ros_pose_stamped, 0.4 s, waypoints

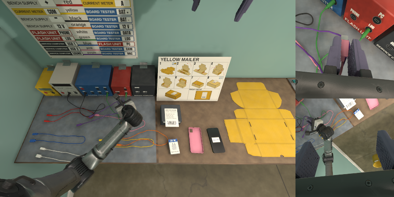R 613 25 643, 0 0 -100, 0 -100 0, 94. L 469 317 131, 43 73 -53, 86 -52 -1, 15. Base. Camera 219 28 823, 43 21 -88, 43 -90 0
right_pose: {position: {x: 0.6129, y: 0.0250, z: 0.6426}, orientation: {x: 1.000, y: 0.000, z: 0.000, w: 0.000}}
right_gripper: {position: 0.0940}
left_pose: {position: {x: 0.4694, y: 0.3166, z: 0.1315}, orientation: {x: -0.763, y: -0.429, z: -0.420, w: 0.241}}
left_gripper: {position: 0.0149}
base: {forward: 0.0000, left: 0.0000, turn_left: 0.000}

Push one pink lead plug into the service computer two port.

right_pose: {position: {x: 0.6132, y: 0.0249, z: 0.6426}, orientation: {x: 1.000, y: 0.000, z: 0.000, w: 0.000}}
left_pose: {position: {x: 0.5216, y: 0.2634, z: 0.1254}, orientation: {x: -0.822, y: -0.305, z: -0.450, w: 0.171}}
left_gripper: {position: 0.0000}
